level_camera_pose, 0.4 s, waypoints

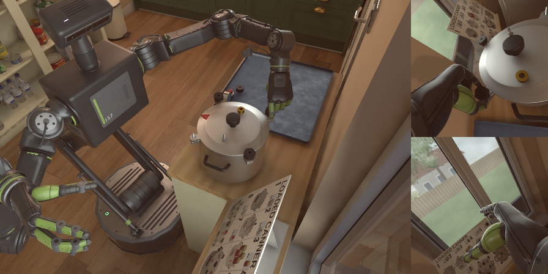R -238 486 246, 96 25 13, 18 -20 -96, 96, tips 15 -12 123, 21 106 124, 4 106 125, -13 107 122, -28 104 102. L 187 705 697, 0 100 1, 7 -1 100, 17, tips 16 -24 124, 15 -69 125, 6 -44 63, -10 -42 56, -22 -42 51. Base. Camera 898, -3 77 64, 100 4 0
R440622311596525513518480404096t500500500i500500500m500500500r500500500l500500500 L547676424500600501507499600017t500500500i500500500m500500500r500500500l500500500 B500500500

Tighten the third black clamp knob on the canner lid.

L547676424499600501570500571002t500484496i502517495l501501501
